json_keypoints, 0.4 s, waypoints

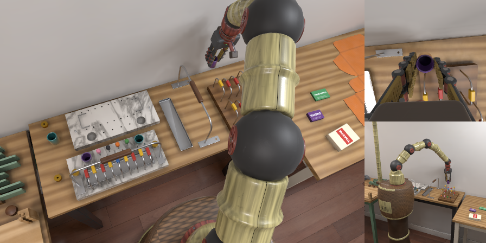R 736 -296 127, 18 1 -98, 6 -100 0, 34. Base. Camera 85 142 1005, 40 -22 -89, -30 -95 10
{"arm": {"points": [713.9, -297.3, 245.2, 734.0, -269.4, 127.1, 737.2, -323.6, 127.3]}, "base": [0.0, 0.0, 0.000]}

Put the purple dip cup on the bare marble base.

{"arm": {"points": [690.9, -239.6, 323.7, 710.9, -213.7, 205.7, 714.4, -263.3, 205.8]}, "base": [0.2, 0.0, 0.000]}
